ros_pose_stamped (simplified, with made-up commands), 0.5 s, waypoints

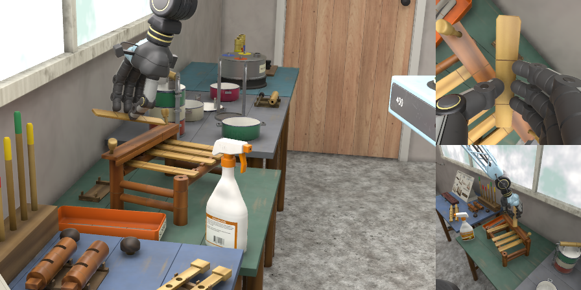R 713 -370 230, 35 -13 -93, 38 -88 27, 8, tips 0 -18 175, 30 14 178, 0 13 178, -30 13 178. Camera 698 1229 654, -12 -94 -31, -99 11 3
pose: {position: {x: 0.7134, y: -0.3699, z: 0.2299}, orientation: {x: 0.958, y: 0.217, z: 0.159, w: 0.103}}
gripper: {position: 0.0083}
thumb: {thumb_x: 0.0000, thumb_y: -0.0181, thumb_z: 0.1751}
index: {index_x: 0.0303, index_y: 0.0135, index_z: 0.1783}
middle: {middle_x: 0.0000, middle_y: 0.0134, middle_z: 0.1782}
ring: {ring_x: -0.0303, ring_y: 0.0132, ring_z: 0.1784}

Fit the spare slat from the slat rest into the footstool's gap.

pose: {position: {x: 0.6014, y: -0.3075, z: 0.2189}, orientation: {x: 0.990, y: -0.060, z: 0.120, w: 0.033}}
gripper: {position: 0.0000}
thumb: {thumb_x: 0.0000, thumb_y: 0.0006, thumb_z: 0.1668}
index: {index_x: 0.0303, index_y: 0.0028, index_z: 0.1741}
middle: {middle_x: 0.0000, middle_y: 0.0026, middle_z: 0.1741}
ring: {ring_x: -0.0303, ring_y: 0.0015, ring_z: 0.1733}
